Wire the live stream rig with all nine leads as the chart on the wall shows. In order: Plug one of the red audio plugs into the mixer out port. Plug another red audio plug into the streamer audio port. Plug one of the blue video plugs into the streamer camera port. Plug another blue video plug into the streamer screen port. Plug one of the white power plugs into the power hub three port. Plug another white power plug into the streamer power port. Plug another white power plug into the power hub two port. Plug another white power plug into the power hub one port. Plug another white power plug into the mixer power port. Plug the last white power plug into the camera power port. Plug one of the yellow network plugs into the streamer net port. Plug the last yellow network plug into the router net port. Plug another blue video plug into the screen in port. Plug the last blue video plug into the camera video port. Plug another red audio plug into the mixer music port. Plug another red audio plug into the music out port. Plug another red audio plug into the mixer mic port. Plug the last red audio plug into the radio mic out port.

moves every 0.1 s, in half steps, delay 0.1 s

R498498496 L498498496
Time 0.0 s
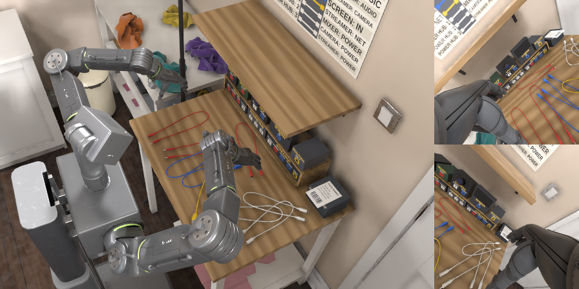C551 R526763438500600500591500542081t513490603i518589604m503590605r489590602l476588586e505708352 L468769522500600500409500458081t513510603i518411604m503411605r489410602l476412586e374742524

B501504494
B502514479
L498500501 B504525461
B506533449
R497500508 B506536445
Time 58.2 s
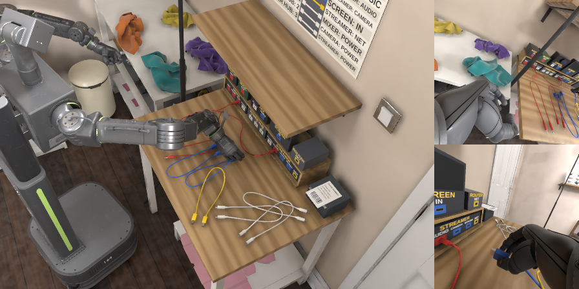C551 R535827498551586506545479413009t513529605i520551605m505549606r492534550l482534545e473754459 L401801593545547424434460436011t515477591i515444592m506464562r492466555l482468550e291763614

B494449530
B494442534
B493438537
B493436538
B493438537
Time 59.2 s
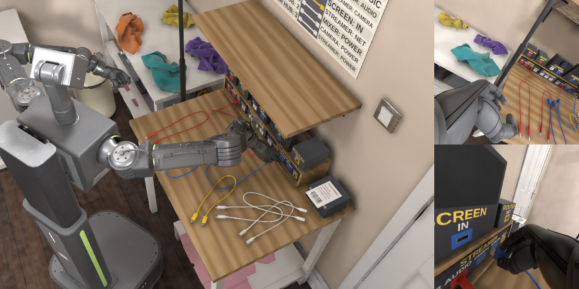C551 R569828499548586518564479426009t513529605i520551605m505549606r492534550l482534545e516754448 L417800560561547436451460423011t515477591i515444592m506464562r492466555l482468550e303763557

hold
hold
hold
hold
hold
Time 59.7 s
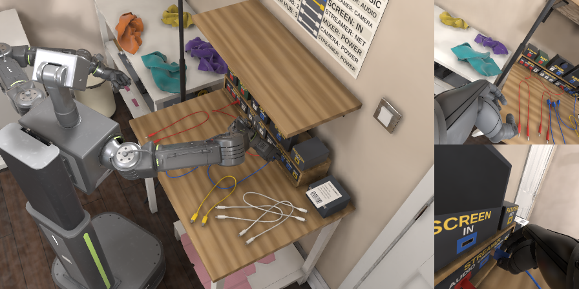C551 R569827499548586518564479426009t513529605i520551605m505549606r492534550l482534545e517754448 L416800560561547437451460423011t515477591i515444592m506464562r492466555l482468550e304763556

hold
hold
hold
R489500505502500504500
R479504511504498509500
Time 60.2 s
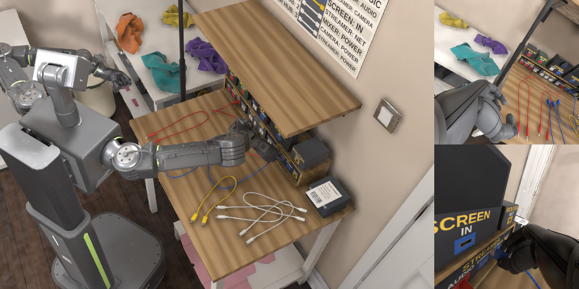C551 R569828499548586518564480426009t513529605i520551605m505549606r492534550l482534545e517754448 L417800560561547437451460423011t515477591i515444592m506464562r492466555l482468550e304763556

R459510526509498520500
R442516538513496529500
R427518547516496537500e499498507
R416520552518494542500e499496507
R414518553521496543500t501508497m500496498r500501500
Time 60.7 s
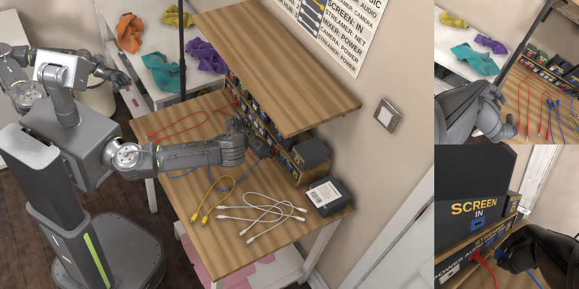C551 R558831507531591526568498427009t513529605i520551605m506549606r492534550l482534545e517754449 L417800560561547437451460423011t515477591i515444592m506464562r492466555l482468550e304763556

R413516551522498545500t501509497i499497499m500495498r500501499
R416512547524498544500l500500499
R418508542524500544500
R423504538525500543500m499495498r500500499
R429500533525502543500l500501499e502504488
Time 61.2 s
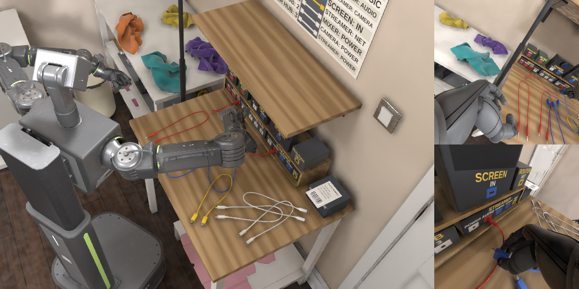C551 R541834517504592540565528429008t513529604i519551605m506549606r492535549l482534544e517755448 L417800560561547437451460423011t515477591i515444592m506464562r492466555l482468550e304763556

R437498530527504543500e502504484
R445496524527506543500e502504480
R454492520529508542500
R463490514530510539500
R473490507532512538500
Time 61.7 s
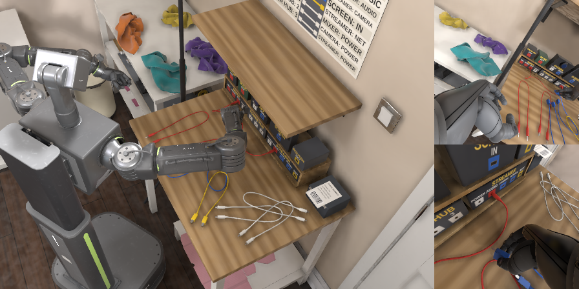C551 R529833522482581556550557434008t513529604i519551605m505549606r492535548l482535544e517756444 L417800560561547437451460423011t515477591i515444592m506464562r492466555l482468550e304763556

R483488501533516536500
R497488493534518533500
R511488484535520531500
R526488475536522528500t500507498m500496498
R539488465536524523500
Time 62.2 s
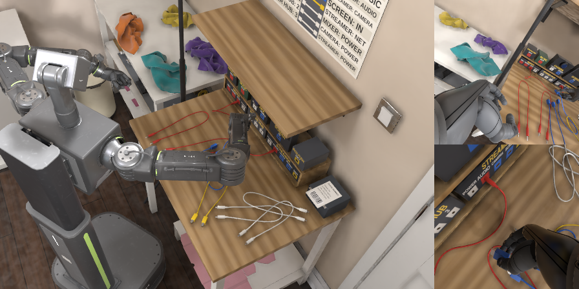C551 R528830522474561575528579445008t513529604i519551605m505549606r492535548l482535544e517760433 L417800560561547437451460423011t515477591i515444592m506464562r492466555l482468550e304763556

R553488451537526519500t500506499i500498500r500500501l501499501
R565490439537528515500m500496499
R577492427537530510500
R587494419537530504500
R590494411534530498500
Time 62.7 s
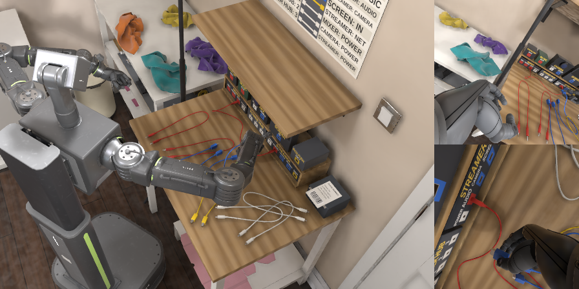C551 R542828511484538591510592463009t513529605i520551605m506549606r492535549l482534545e514763417 L417800560561547437451460423011t515477591i515444592m506464562r492466555l482468550e304763556

R591494408533530495500
R588500416527526493500
R582508432521522493500
R572520460515516494500
R563530484t500507498i500497499m499496498l500500501
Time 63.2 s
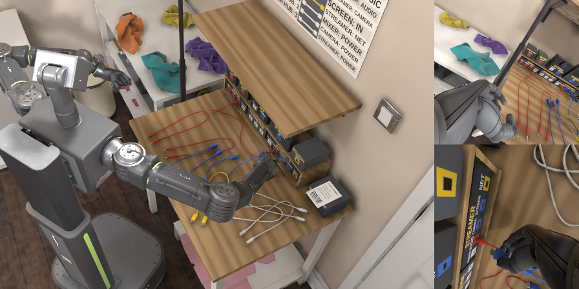C551 R559828497501522598508597478009t513529605i520551605m506549606r492535549l482534545e511765408 L417800560561547437451460423011t515477591i515444592m506464562r492466555l482468550e304763556

R554538505t500508498
R546540515501502497500t501509497m499495498l500501500
R535534515r500500499
R523526514l500500499
R514516507i499496499l500500499
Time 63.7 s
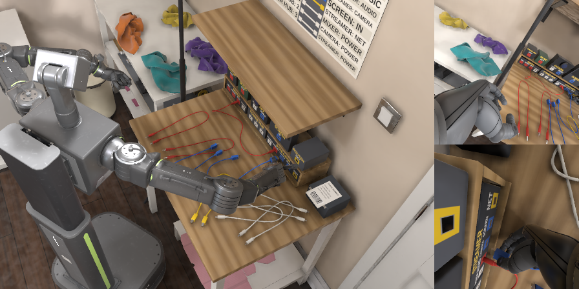C551 R568835499503520598509598480008t513529605i520551605m505549606r492535549l482535545e514768417 L417800560561547437451460423011t515477591i515444592m506464562r492466555l482468550e304763556

Rt500507498i499497499m500496498
Rt500506498
Rr500500501l500500501
Ri500498499
Rm500497499
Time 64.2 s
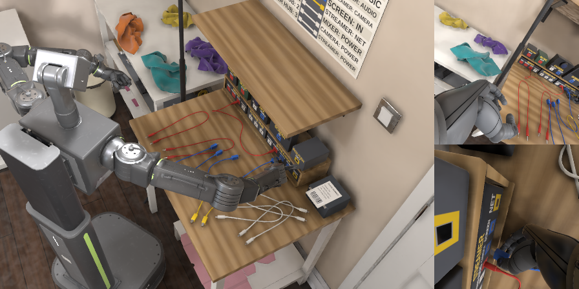C551 R569837499503520598509598480009t513528605i519551605m505549605r492535549l482535545e514769419 L417800560561547437451460423011t515477591i515444592m506464562r492466555l482468550e304763556

hold
hold
R500500500t500510497i499496499m500495498
R503502501503498501500t500512496i499495498m500494497r500500499l500500499
R505504502503496501500t500513496r500501498
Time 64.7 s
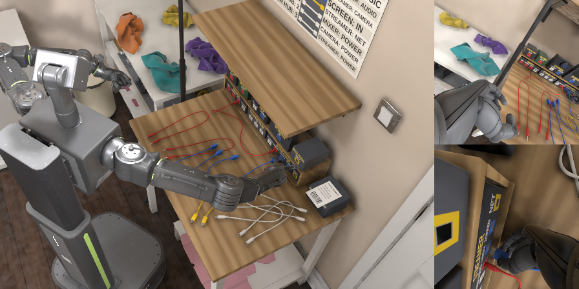C551 R569837500503520598509598480008t513529604i519551605m506549606r492535549l482535545e515769419 L417800560561547437451460423011t515477591i515444592m506464562r492466555l482468550e304763556

R507504501m499493497l500500498
R507502501
R505502502
R505498502
R505498502500500500500
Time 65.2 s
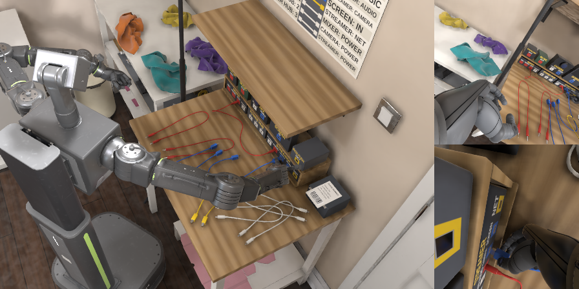C551 R571838500501519598509598481008t513529605i519551605m505549606r492536548l481535543e515770421 L417800560561547437451460423011t515477591i515444592m506464562r492466555l482468550e304763556

R506498504
R506498504
hold
hold
Rt502514496i500494499r499500499l500501500
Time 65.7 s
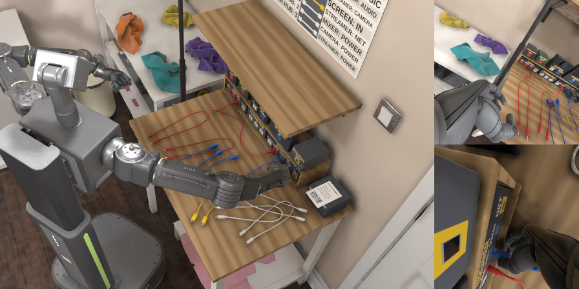C551 R572838501501519598509598481008t512529604i519550604m505549606r492536548l481535543e515771422 L417800560561547437451460423011t515477591i515444592m506464562r492466555l482468550e304763556

Rt502515494m500492496
Rt503517494i499493498m500491496
hold
hold
R497498499
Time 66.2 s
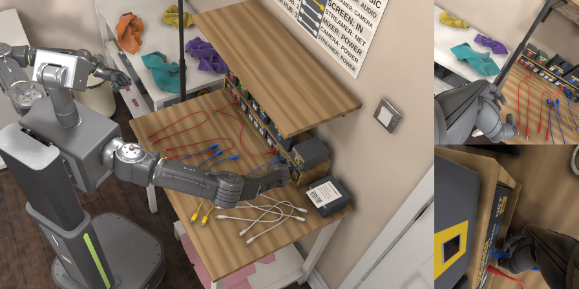C551 R572838501501519598509598481007t512530604i519550605m505549606r491536547l481535543e515771422 L417800560561547437451460423011t515477591i515444592m506464562r492466555l482468550e304763556

R494498496
R491498495
R489498494
Rt501512496i500495498m499493497
hold
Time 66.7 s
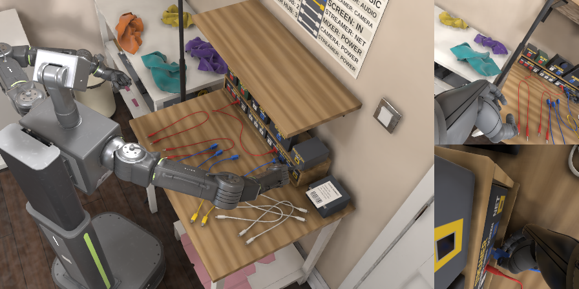C551 R571838500501519598509598481008t513530605i520550605m505549606r491536547l481535543e515770421 L417800560561547437451460423011t515477591i515444592m506464562r492466555l482468550e304763556

R497496497
Rm500493497
hold
hold
R500498500503492503500e499516507
R502498499506488504500
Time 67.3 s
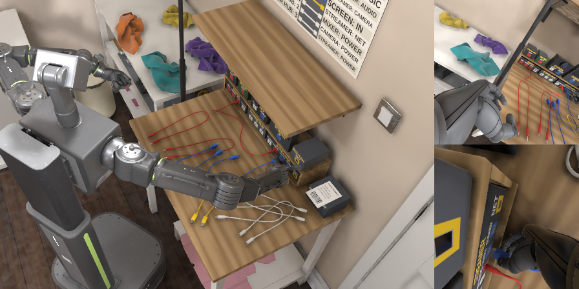C551 R570838500501519598509598481008t513530605i520550605m505549606r491536547l481535543e515770421 L417800560561547437451460423011t515477591i515444592m506464562r492466555l482468550e304763556

R502500499506488504500
R503500501
R503498503
R503498503
R505498502e502512510
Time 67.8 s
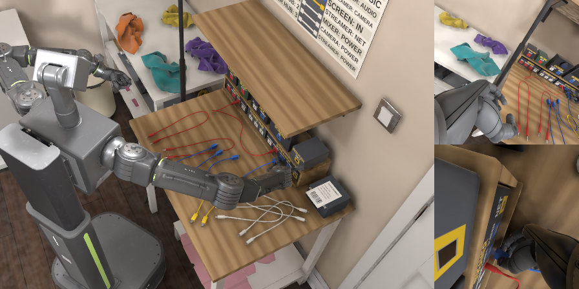C551 R571838500495516599508598484008t513530605i520550605m505549606r491536547l481535543e515773423 L417800560561547437451460423011t515477591i515444592m506464562r492466555l482468550e304763556

R505498502e498512505
hold
hold
Rt501513495i499494498m499492496
Rt502515494i498493498
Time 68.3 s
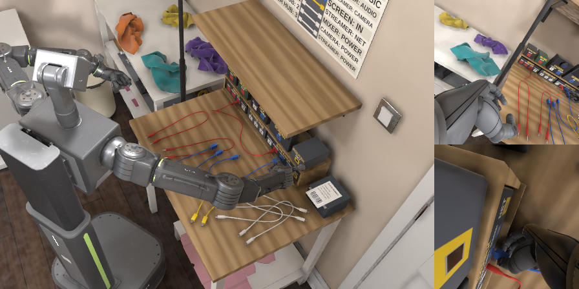C551 R572838500495516599508598484008t513530605i520551605m505549605r491536547l481535543e515774423 L417800560561547437451460423011t515477591i515444592m506464562r492466555l482468550e304763556

Rt502517494i498492498m500491496
hold
Rt502521491i499490496m500490495
R501500502504502498500t504533482i498484493m498484491r500500501l501499501
R501500502505504496500t506539475i497480490m498480488
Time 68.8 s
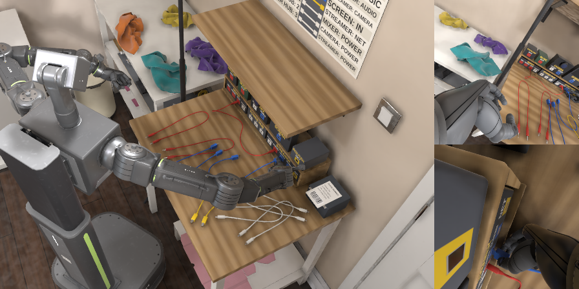C551 R572838500495516599508598484007t513530604i519550605m506548605r491536547l481535543e515774423 L417800560561547437451460423011t515477591i515444592m506464562r492466555l482468550e304763556

R501502502508506494500l501500500
R501500502508508494500r500500499
R504500505507506495500e496512495
R507500506
R510498509
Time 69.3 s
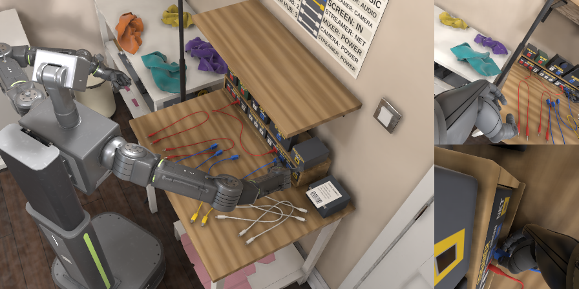C551 R572838501498512599511599488006t513531604i520550605m505548605r491536547l482535543e514776422 L417800560561547437451460423011t515477591i515444592m506464562r492466555l482468550e304763556

R512498508
R514498507
R514498507e500514509
Re499514507
R512496508
